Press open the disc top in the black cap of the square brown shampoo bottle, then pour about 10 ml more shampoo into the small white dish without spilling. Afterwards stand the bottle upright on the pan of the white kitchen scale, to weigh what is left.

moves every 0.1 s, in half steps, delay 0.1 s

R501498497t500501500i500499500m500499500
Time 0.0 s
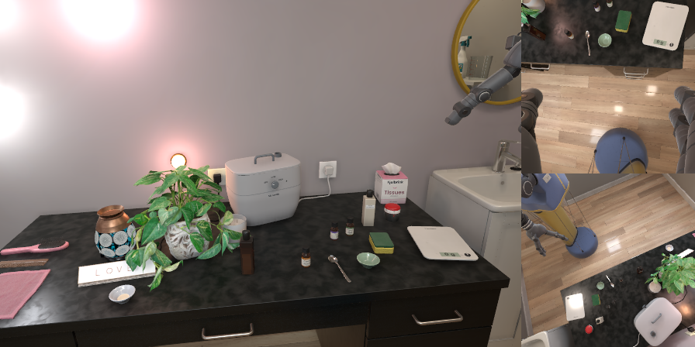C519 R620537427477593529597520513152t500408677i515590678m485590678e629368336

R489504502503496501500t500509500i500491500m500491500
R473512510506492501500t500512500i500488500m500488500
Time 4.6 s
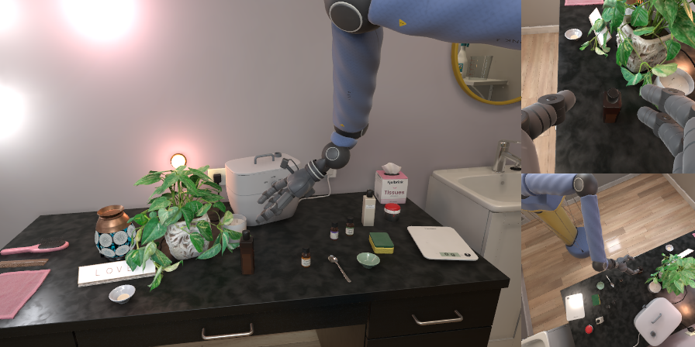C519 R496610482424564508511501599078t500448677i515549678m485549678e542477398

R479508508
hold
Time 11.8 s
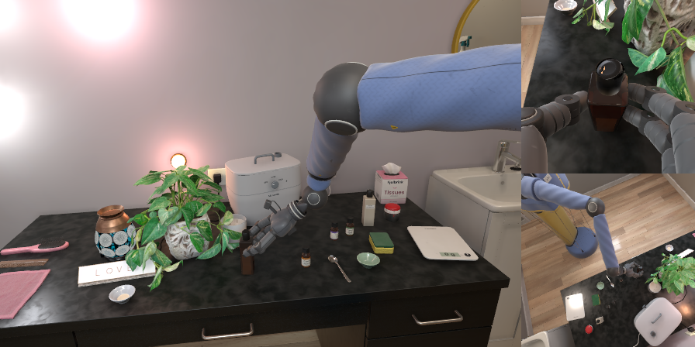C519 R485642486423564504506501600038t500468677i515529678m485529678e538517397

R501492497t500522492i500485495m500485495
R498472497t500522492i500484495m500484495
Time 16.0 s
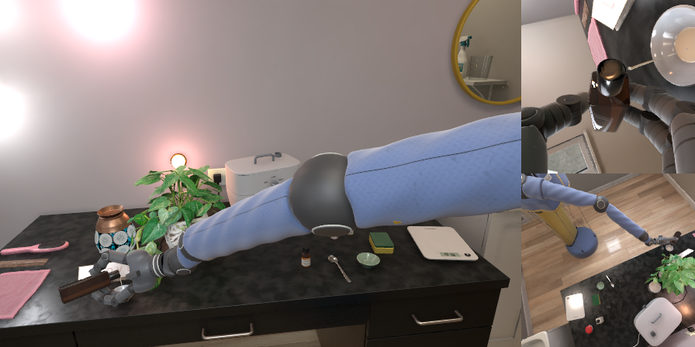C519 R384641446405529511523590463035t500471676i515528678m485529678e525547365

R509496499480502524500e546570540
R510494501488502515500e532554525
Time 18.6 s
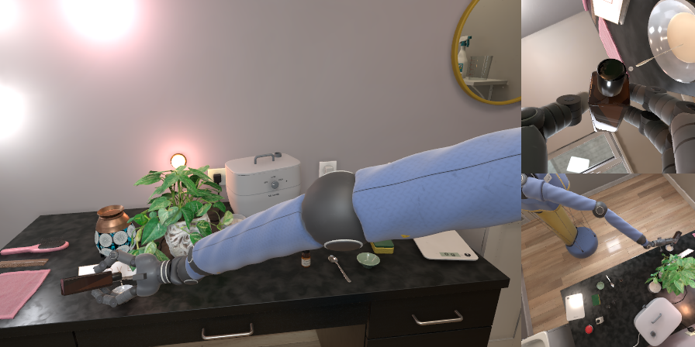C519 R385640447402516509510588453035t500471676i515528678m485529678e530556368

hold
hold
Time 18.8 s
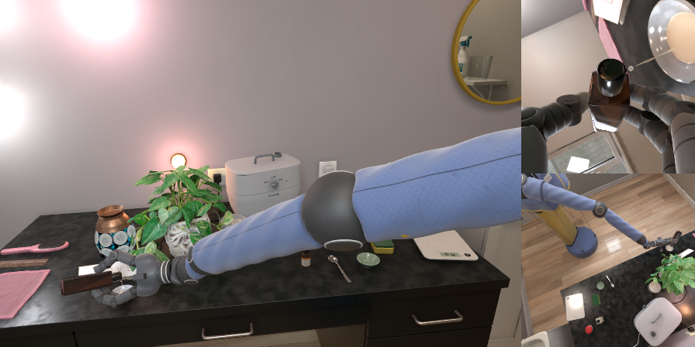C519 R385640447402516509510588453035t500471676i515528678m485529678e530556368

hold
hold
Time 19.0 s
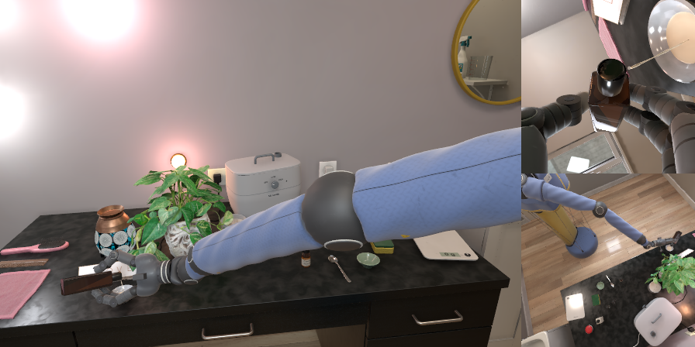C519 R385640447402516509510588453035t500471676i515528678m485529678e530556368

hold
hold
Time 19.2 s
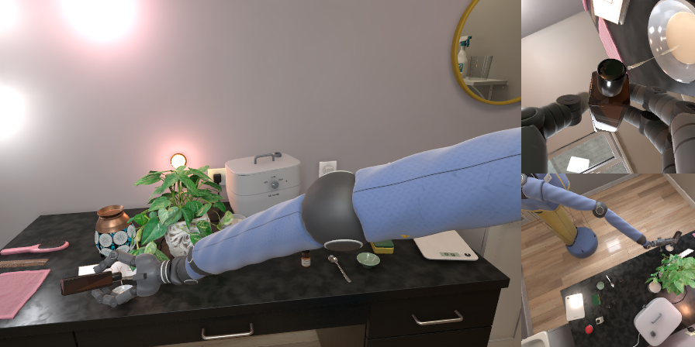C519 R385640447402516509510588453035t500471676i515528678m485529678e530556368

hold
hold
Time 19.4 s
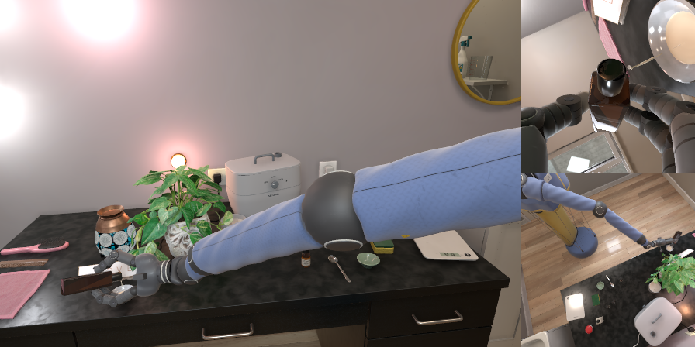C519 R385640447402516509510588453035t500471676i515528678m485529678e530556368

hold
hold
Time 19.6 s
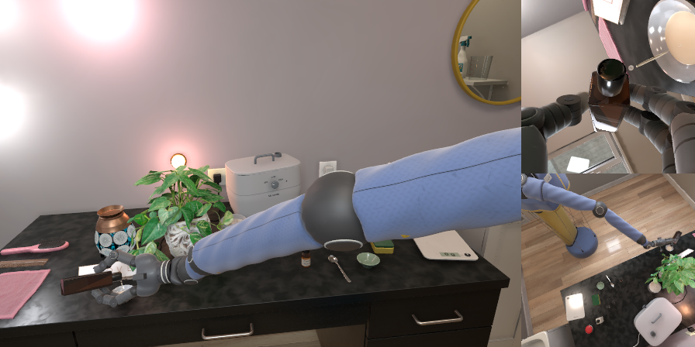C519 R385640447402516509510588453035t500471676i515528678m485529678e530556368

hold
hold
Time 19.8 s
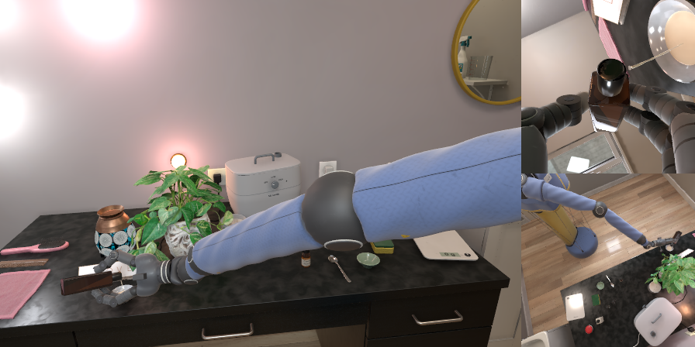C519 R385640447402516509510588453035t500471676i515528678m485529678e530556368

hold
hold
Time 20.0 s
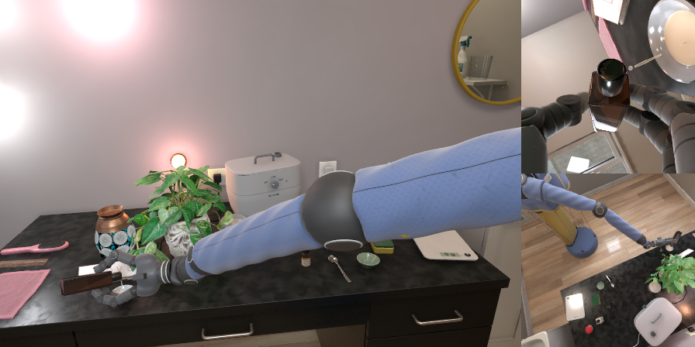C519 R385640447402516509510588453035t500471676i515528678m485529678e530556368

hold
hold
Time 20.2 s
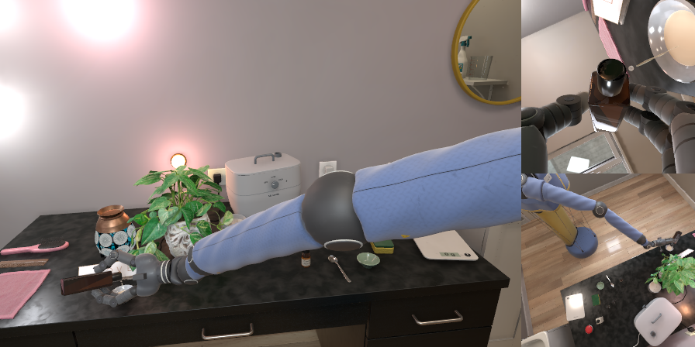C519 R385640447402516509510588453035t500471676i515528678m485529678e530556368

hold
R501494494502500499500
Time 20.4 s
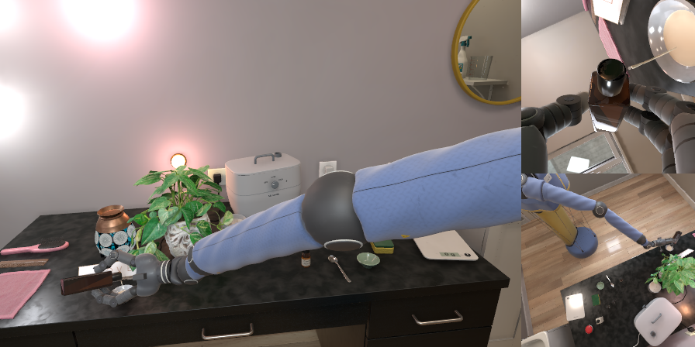C519 R385640447402516509510588453035t500471676i515528678m485529678e530556368

R500496493510500489500
R499494491518498479500
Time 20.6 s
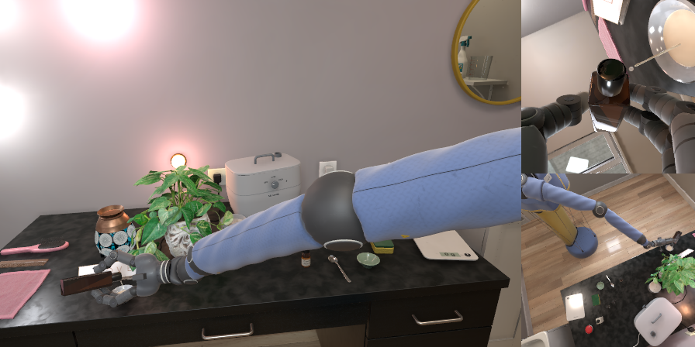C519 R385641447402517510511588455035t500471676i515528678m485529678e530556368

R497492492522498475500
R500496493522498475500
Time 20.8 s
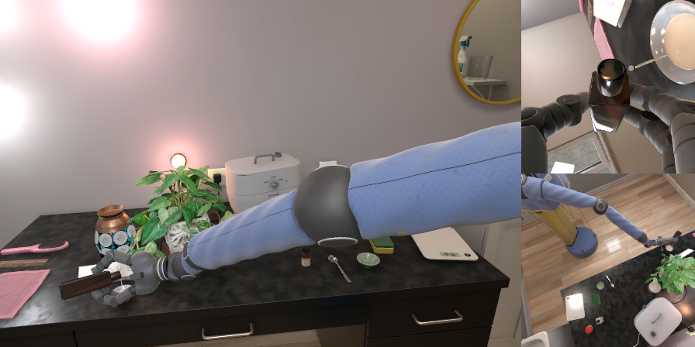C519 R384641446404525510520590462035t500471676i515528678m485529678e527552365

R500496493520496476500
R500498493522496475500
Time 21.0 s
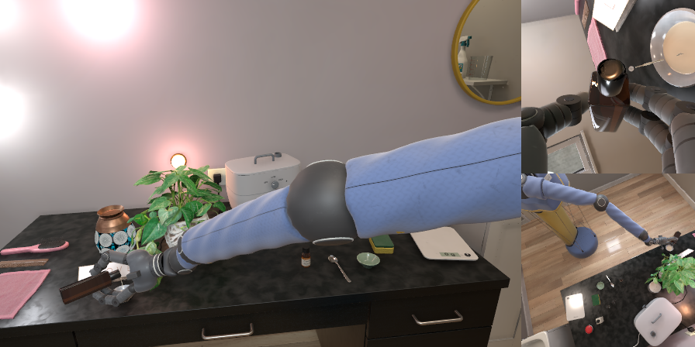C519 R384641446406533512529591470035t500471676i515528678m485529678e524549361

R501498494522496475500
R503496493523494476500
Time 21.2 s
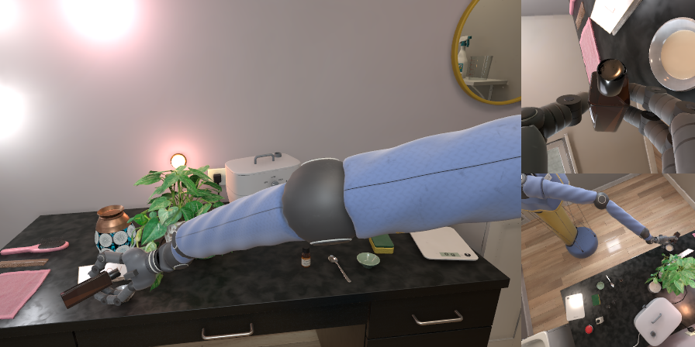C519 R384642445410541513538590478035t500471676i515528678m485529678e522547358

R504492495523492476500
R502486492521490477500
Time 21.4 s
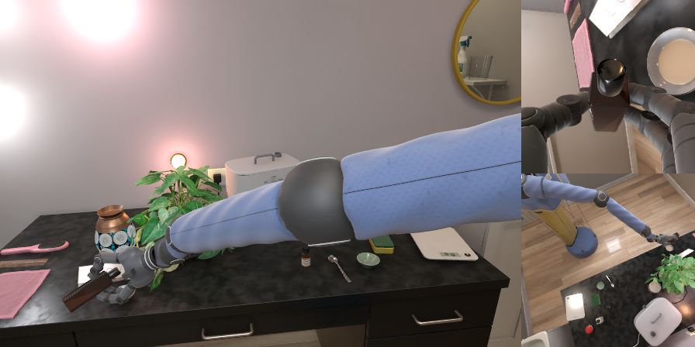C519 R384642446414548515547588487035t500471676i515528678m485529678e521546355

R506480494522490479500
R508478495521490480500
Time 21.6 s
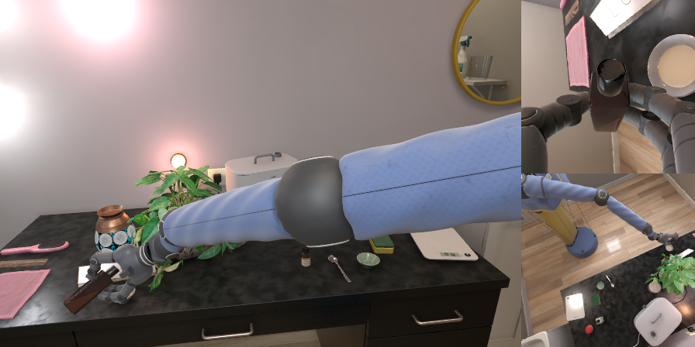C519 R385641445417554516554584496035t500471676i515528678m485529678e520544353

R506480494517490485500
R505484497513492490500
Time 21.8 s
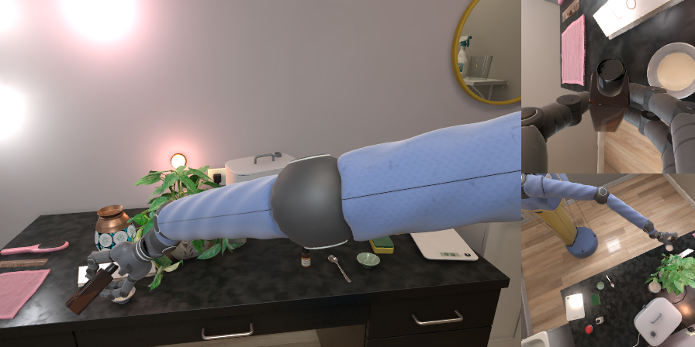C519 R385639445421559517560580504035t500471676i515528678m485529678e519543350

R503490498507496493500
hold
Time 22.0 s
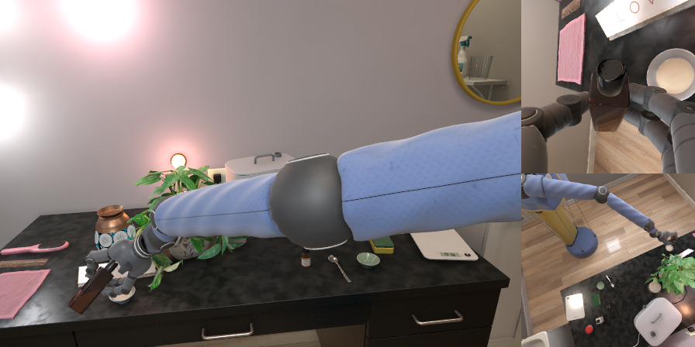C519 R386638445423561517563577509035t500471676i515528678m485529678e518542349

hold
hold
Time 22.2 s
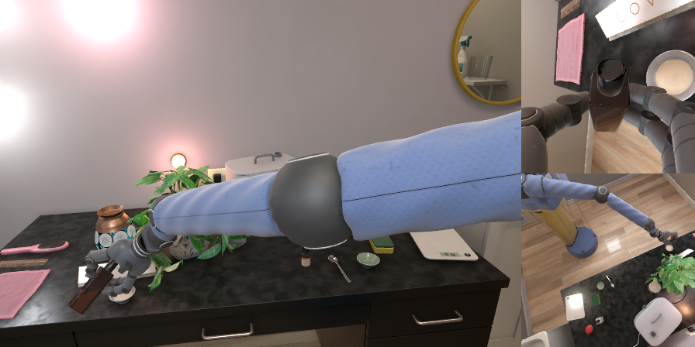C519 R386638445423561517563577510035t500471676i515528678m485529678e518542349

hold
hold
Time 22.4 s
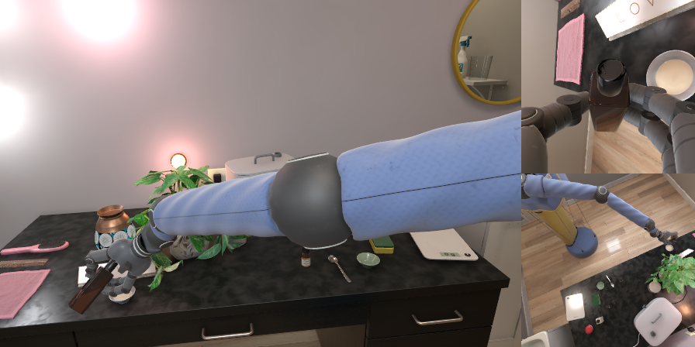C519 R386638445423561517563577510035t500471676i515528678m485529678e518542349

R500494496
hold
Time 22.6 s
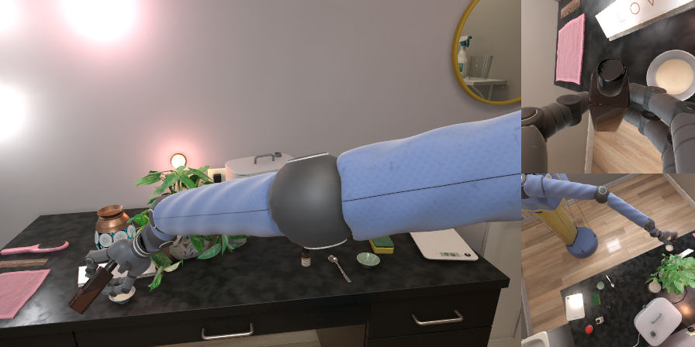C519 R386638445423561517563577510035t500471676i515528678m485529678e518542349

R501496497
hold
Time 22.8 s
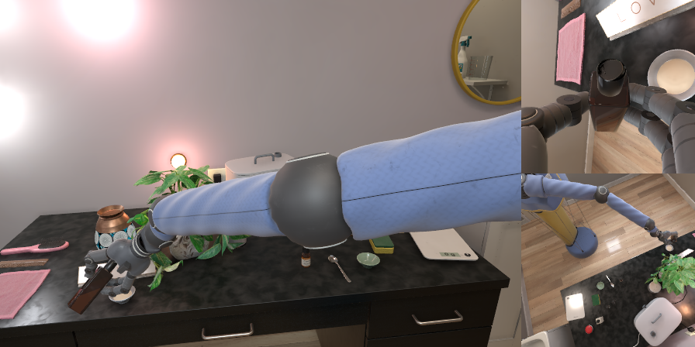C519 R385638445423561517563577510035t500471676i515528678m485529678e518542349

hold
hold
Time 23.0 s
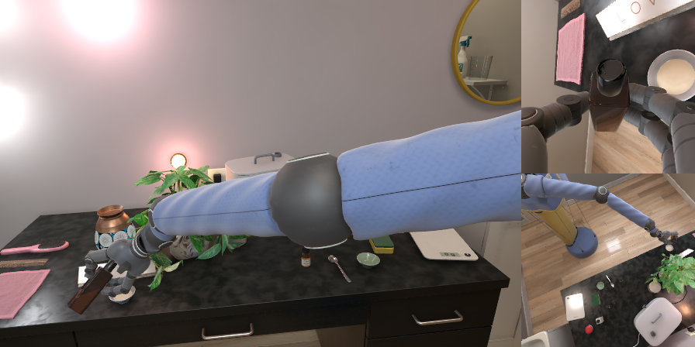C519 R385638445423561517563577510035t500471676i515528678m485529678e518542349

hold
Re511524514
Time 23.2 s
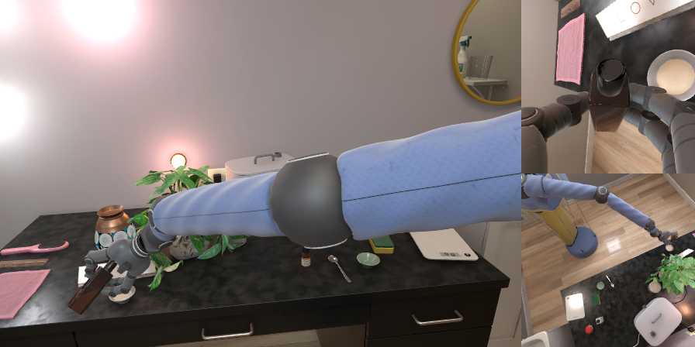C519 R385638445423561517563577510035t500471676i515528678m485529678e518542349

Re513536509
Re513540509
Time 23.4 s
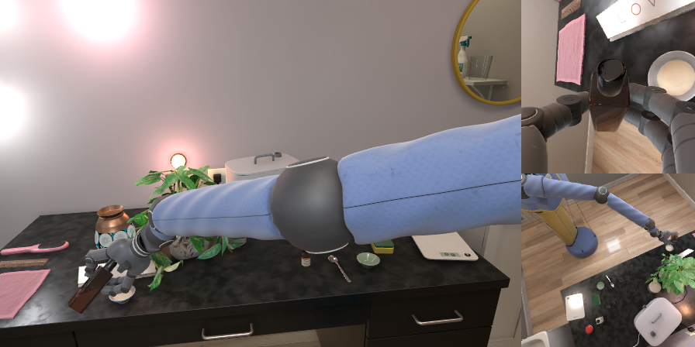C519 R385638445423561517563577510035t500471676i515528678m485529678e518543348

Re514538508
Re514538508
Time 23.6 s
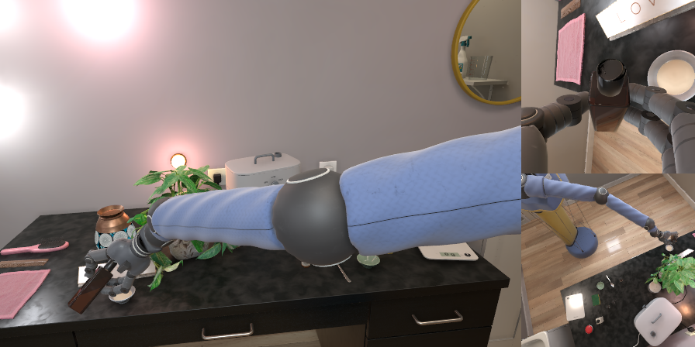C519 R385638445423562517563577510035t500471676i515528678m485529678e519547347

R502498496e515536509
Re516536511
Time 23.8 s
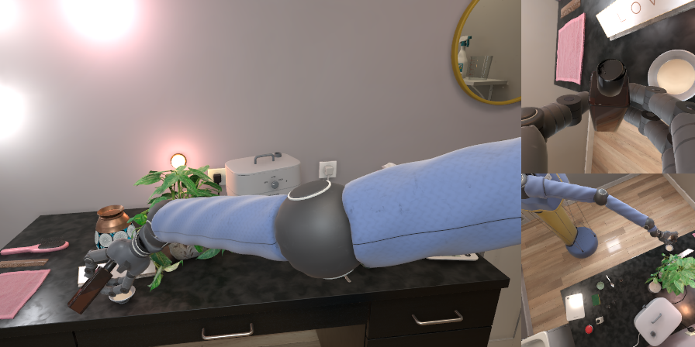C519 R385638445423562517563577510035t500471676i515528678m485529678e520551345

Re517534513
Re517534513
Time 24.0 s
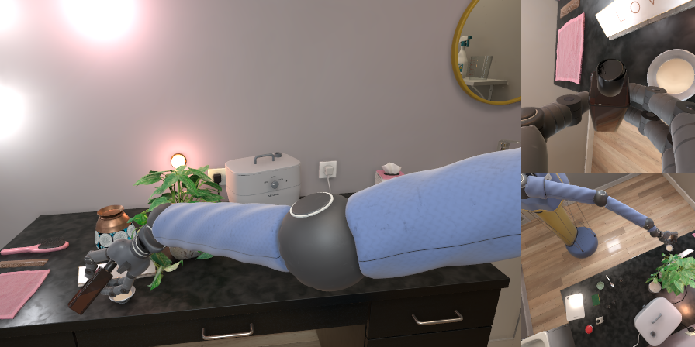C519 R385638445423562517563577510035t500471676i515528678m485529678e521554344

Re518534514
Re520532516
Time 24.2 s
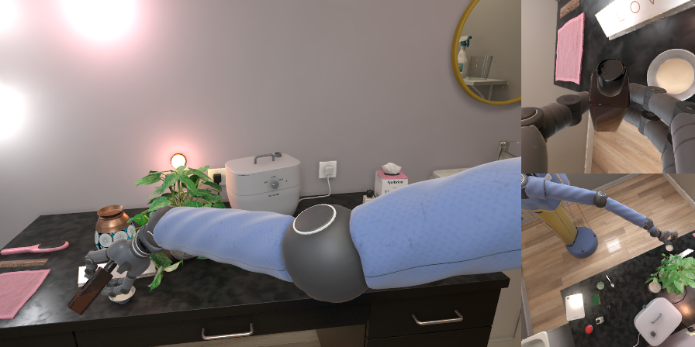C519 R385638445423562517563577510035t500471676i515528678m485529678e522558343

Re519530519
R502496496e519530519
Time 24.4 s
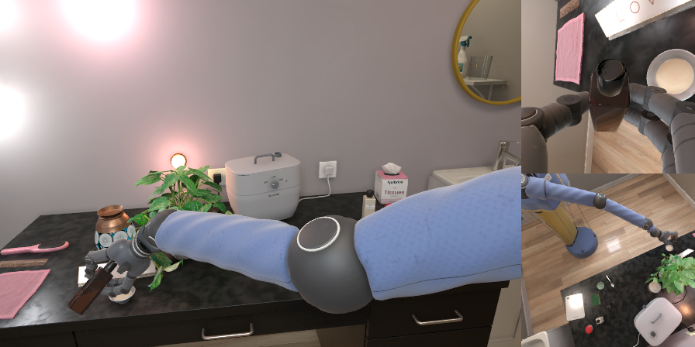C519 R385638445423562517563577510035t500471676i515528678m485529678e523561343

Re519530519
Re519528523
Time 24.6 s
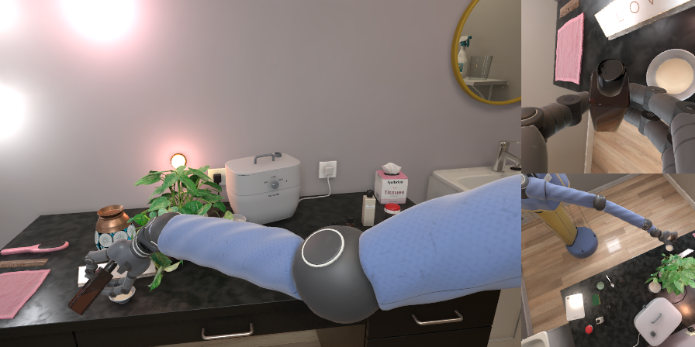C519 R385638445423562517563577510035t500471676i515528678m485529678e525565343

R502498496e521528527
Re521526527
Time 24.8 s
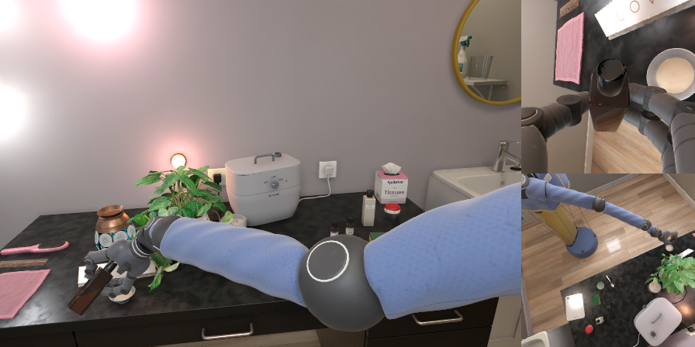C519 R385638445423561517563577510035t500471676i515528678m485529678e527569343

Re521524529
Re521522529
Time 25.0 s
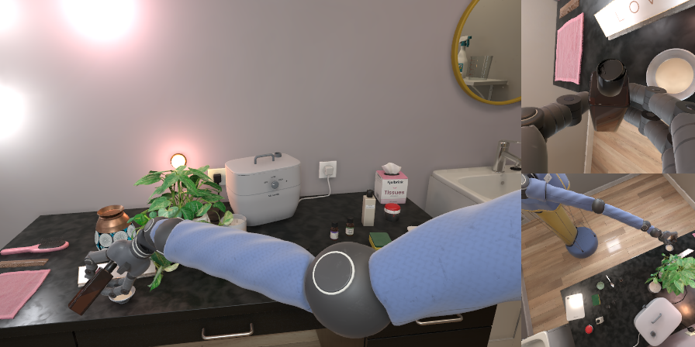C519 R385638445423561517563577510035t500471676i515528678m485529678e529572344

Re520520532
R502496499500502500500t500520494i500483495m500483495e521518534
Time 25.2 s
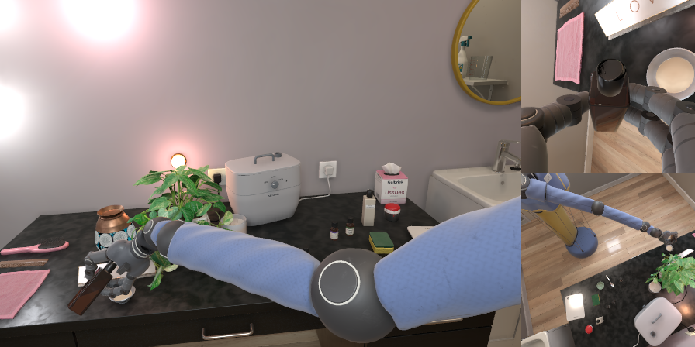C519 R385638445423561517563577510035t500471676i515528678m485529678e531575345

Re521516537
R502496499e521512537
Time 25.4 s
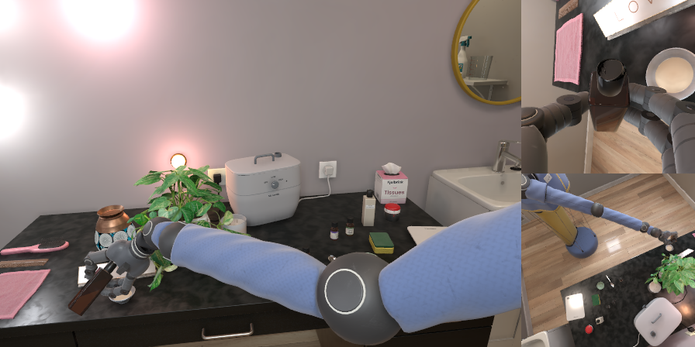C519 R385638445424562518564576509035t500470676i515528678m485529678e534578347

R509490499501496502500e520512528
R518472498507492500500e515516509
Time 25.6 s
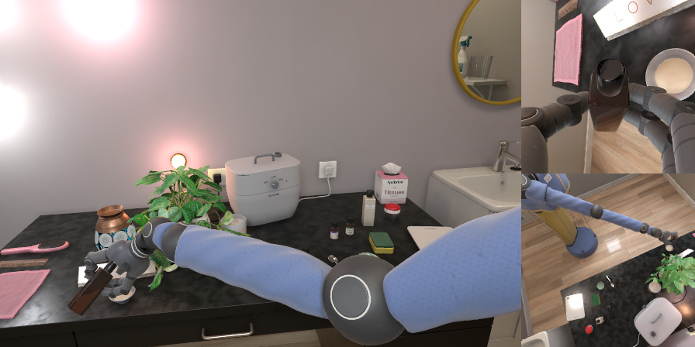C519 R385638445424562518564576509035t500470676i515528678m485529678e536581349

R534454502515486498500
R553446505521480496500
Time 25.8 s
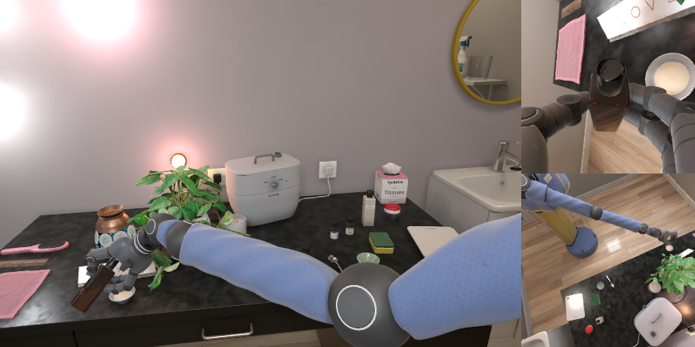C519 R388634445423562517564575515035t500470676i515528678m485529678e538584349

R573448515526478496500
R589462525526478496500
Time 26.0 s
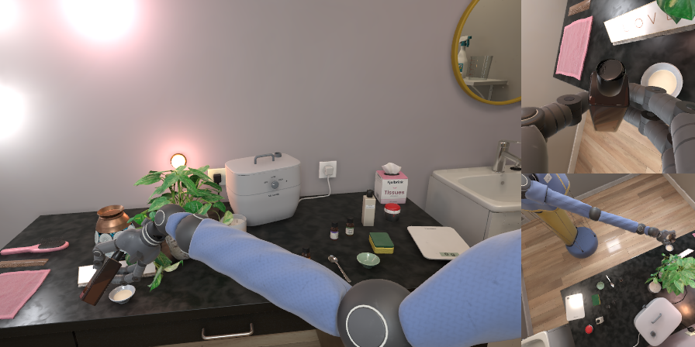C519 R395628446423562517564572527035t500470676i515528678m485528678e541589346

R600476532523478495500
R601480533523478495500e543544513
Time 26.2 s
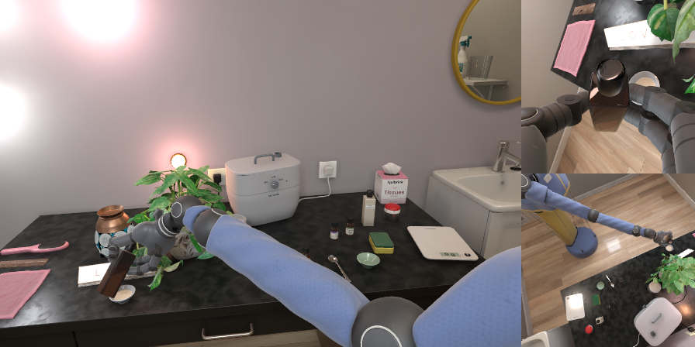C519 R405625449423562517563567539035t500470676i515528678m485529678e546595344

R600482532523478495500e542538514
R601484533523478495500e536530513
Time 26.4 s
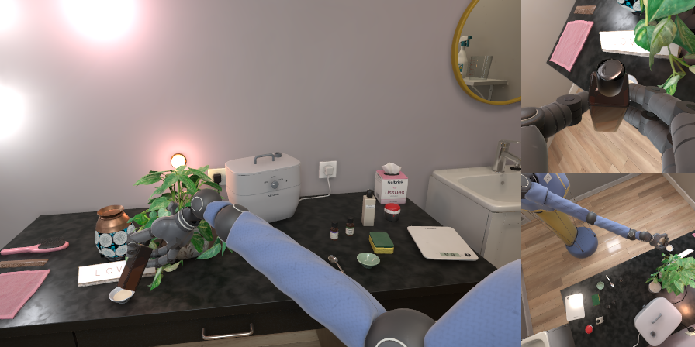C519 R417624453423562517561562550035t500470676i515528678m485529678e551601344

R602482535521478496500e529522512
R603482532521478496500
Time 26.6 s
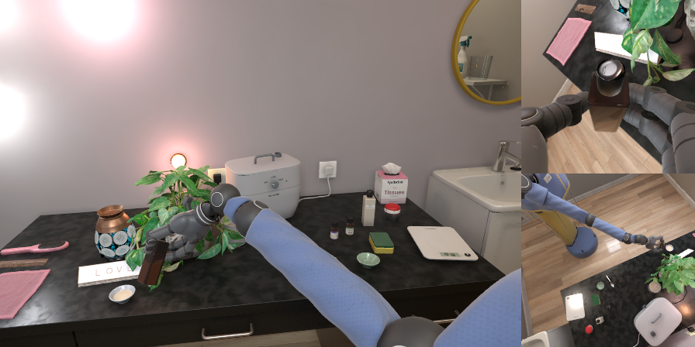C519 R428622457423562516558556560035t500470676i515528678m485529678e555605344

R603482532523478495500
R601484533523480495500
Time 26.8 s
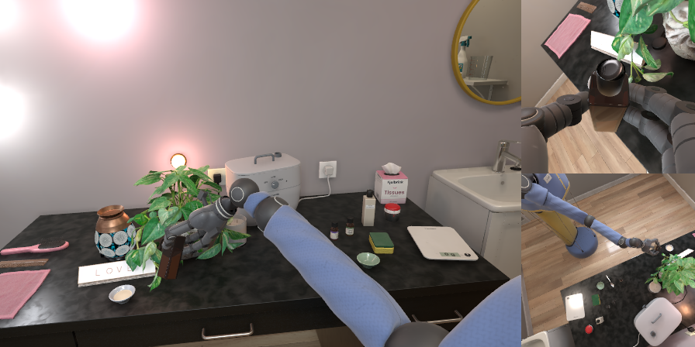C519 R440621460423562516554549569035t500470676i515528678m485528678e558608344

R601484533520482494500
R603486532517486494500e508500516
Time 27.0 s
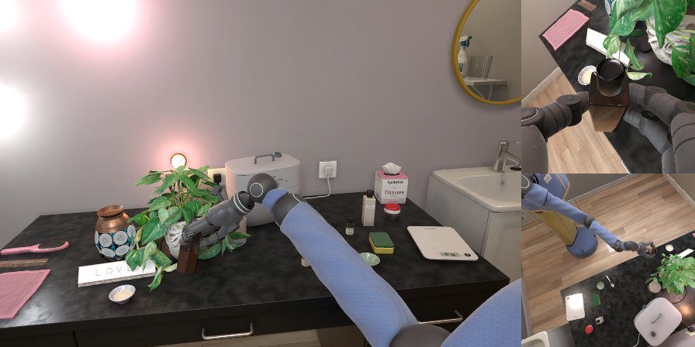C519 R451619464423562516550541576035t500470676i515528678m485528678e560609344

R603486532516490495500
R603488532516494495500
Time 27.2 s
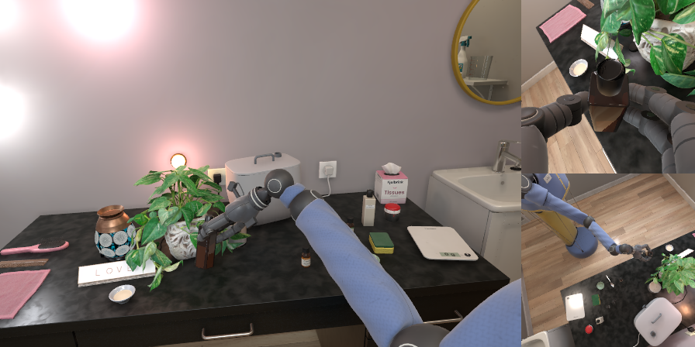C519 R462618468424563517547535581035t500470676i515528678m485528678e560610345

R599488530516496495500
R602490531513496494500
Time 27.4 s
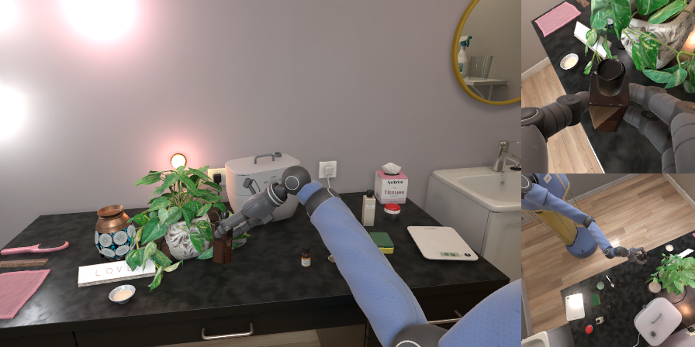C519 R474618471425563520546529584035t500470676i515528678m485528678e560610345

R603488530513496494500
R602490531515496493500
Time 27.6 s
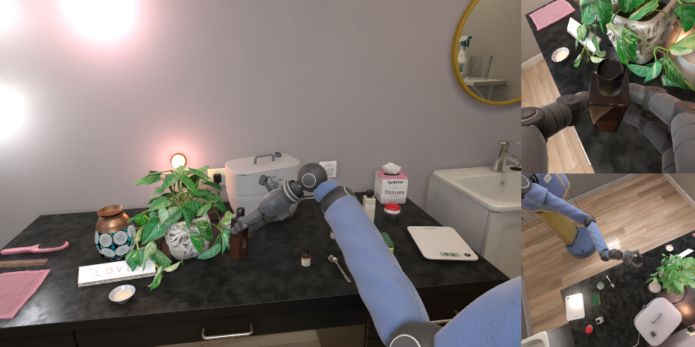C519 R485617475426563522546523586035t500470676i515528678m485528678e559608345

R603488532515496493500
R606488533515494493500
